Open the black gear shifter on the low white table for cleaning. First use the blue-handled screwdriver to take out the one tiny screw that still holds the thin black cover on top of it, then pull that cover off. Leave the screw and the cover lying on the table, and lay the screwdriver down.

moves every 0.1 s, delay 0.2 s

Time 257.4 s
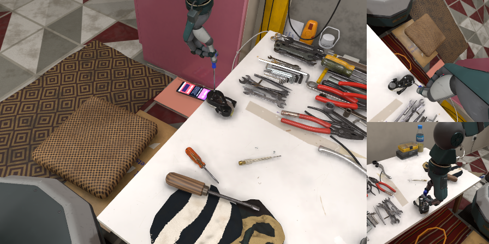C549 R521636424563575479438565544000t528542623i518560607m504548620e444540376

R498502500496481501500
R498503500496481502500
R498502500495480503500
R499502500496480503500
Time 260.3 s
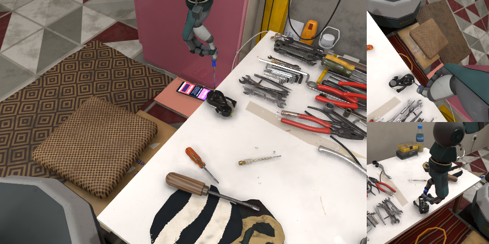C549 R522634423563575478439565546000t529542623i518560607m504548621e444539376

R511498492510550505500
R510500491509550506500
R509500491508547506500
R506501494505530504500
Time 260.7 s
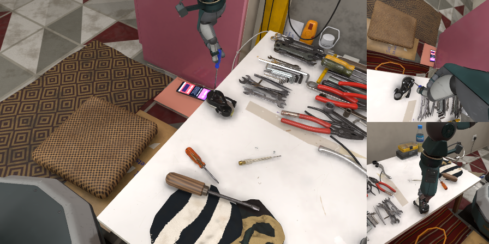C549 R524633420533582453487553584000t529542623i518560607m504548621e447542374

R502502498502512502500
R500503500
R500503500
hold
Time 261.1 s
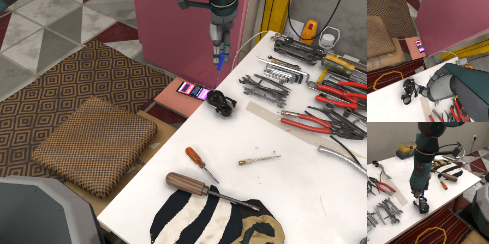C549 R526634417506587451523547585000t528542623i518560607m504548621e450545372

hold
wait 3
R499500501499496499500
R498501502499492499500
R499501501499494499500
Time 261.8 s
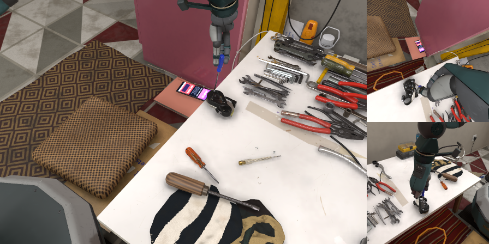C549 R526634417506587450523547585000t528542623i518560607m504548621e450545372

R500501500
R500501500
R500502500
R500502500
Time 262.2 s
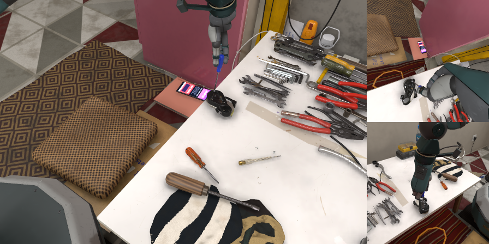C549 R526635418510586450517548586000t528542623i518560607m504548621e449545373

R500502500
hold
hold
hold
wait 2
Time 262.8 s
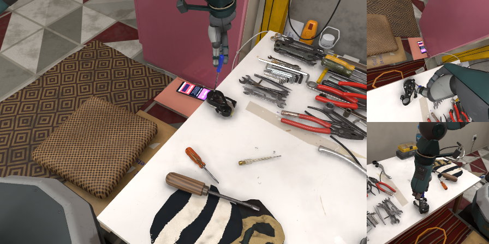C549 R526635418510586450517548586000t528542623i518560607m504548620e449545373

R498502501499491499500
R496502503497483497500
R495502504497479497500
R495502504496479497500
R495502504496479497500
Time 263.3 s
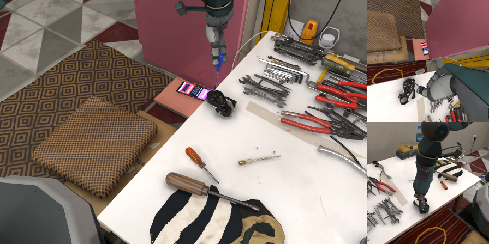C549 R525635419520585451505549587000t528542624i518560607m504548620e449544373

R495503504496479498500
R495503503496478498500
R495503503496478498500
R495502503496479498500
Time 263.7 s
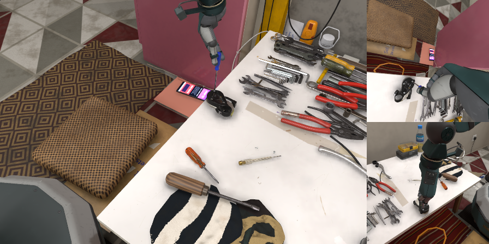C549 R524635420538581455481554582000t528542624i518560607m504548620e447542374

R496503503495479499500
R496503503495479499500
R496503502495479499500
R496503502495480500500
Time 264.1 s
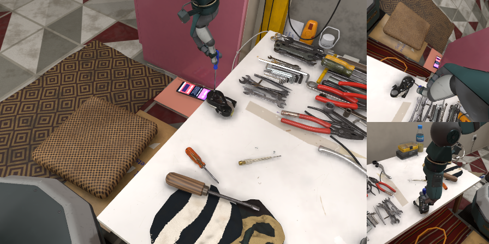C549 R523635422551578463462559571000t528542623i518560607m504548620e445541375

R496503502495480500500
R496503502495479500500
R497503501495479501500
R497503501495480501500
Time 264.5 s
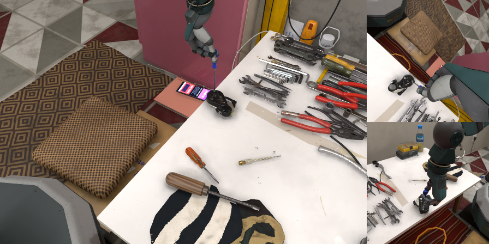C549 R522636424562575476442564550000t528542623i518560607m504548620e444540376

R497503501495480501500
R497502500495480502500
R498502500495480502500
R499502500496480502500
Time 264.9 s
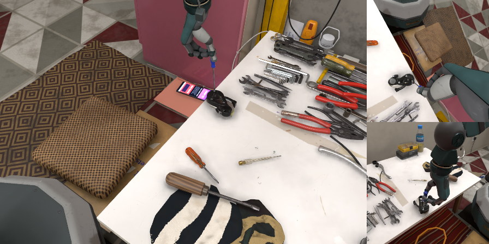C549 R520636425566575490430566527000t528542623i518560607m504548620e444540376

R499502500496480502500
R499502499496480503500
R499502499496480503500
R500502499496480504500
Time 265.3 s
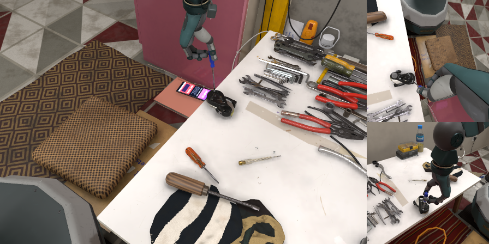C549 R520636425565576504424565501000t529542623i518560607m504548620e444541377

R500502499496481504500
R501502499497481504500
R501502498498482504500
R501502498498488503500
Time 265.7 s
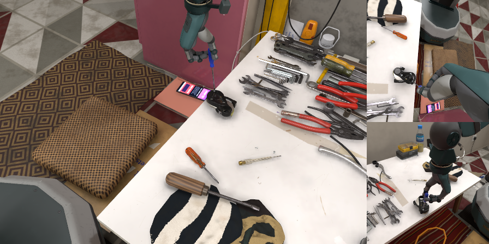C549 R519636425558580518424560477000t528542623i518560607m504548620e445542377

R500502499
hold
hold
R500500500
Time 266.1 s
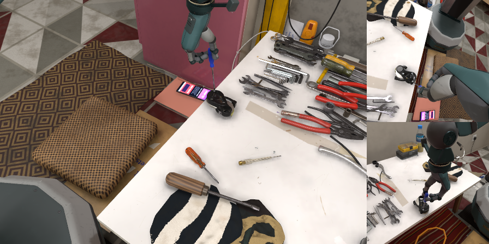C549 R519636425552582524426557465000t528542623i518560607m504548620e446544377

R500498500
R501497500
R501495500501503499500
R500496501503518496500
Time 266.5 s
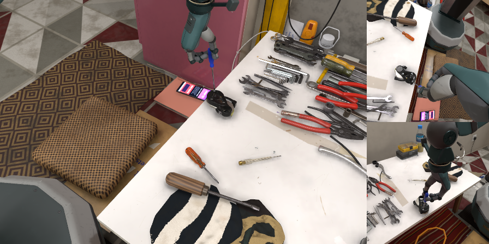C549 R519636425552582524426557465000t528542623i518560607m504548621e446544377

R499499502505535493500
R500500502507544493500
R502499501509545494500
R503499499510546496500
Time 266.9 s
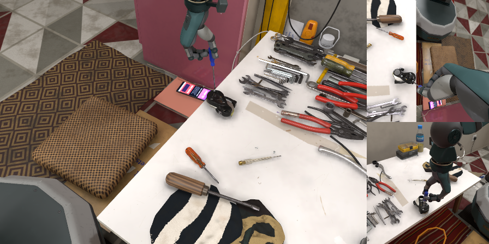C549 R520635425563578508423563494000t529542623i518560607m504548621e445541376

R505499498510546497500
R507498496510547499500
R508498495510548501500
R509498494510548502500
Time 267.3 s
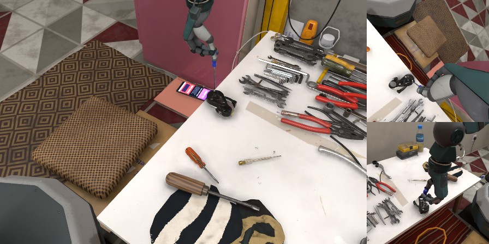C549 R522634423562575476442564550000t529542623i518560607m504548621e444539376

R509499493510548504500
R510499492509549505500
R509500492508546506500
R506501495505529504500
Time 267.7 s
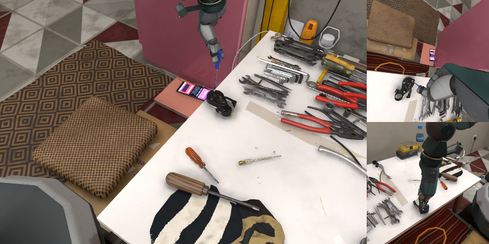C549 R524634420532582453489553584000t529542623i518560607m504548621e447541374

hold
R500501500
R500501499
R500501500500500500500
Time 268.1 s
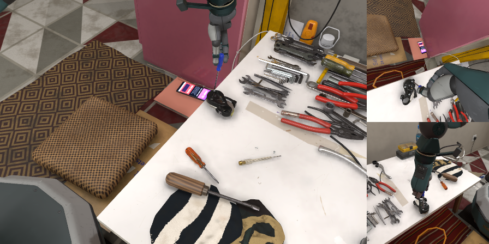C549 R526634418511586450516548586000t528542623i518560607m504548621e449545373

hold
R500501500
hold
R500502500
R500502500
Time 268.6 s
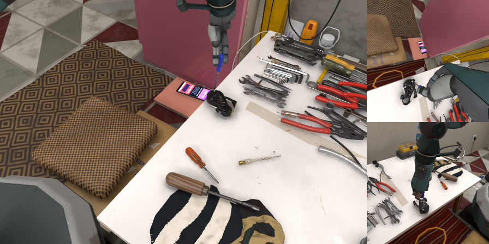C549 R526635418511586450517548586000t528542623i518560607m504548621e449545373

R500502500
R500503500
hold
hold
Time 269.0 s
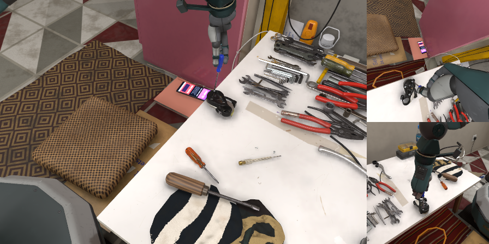C549 R526635418511586450517548586000t528542623i518560607m504548621e449545373

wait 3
R500501499
R500500499
R500499500
hold
hold
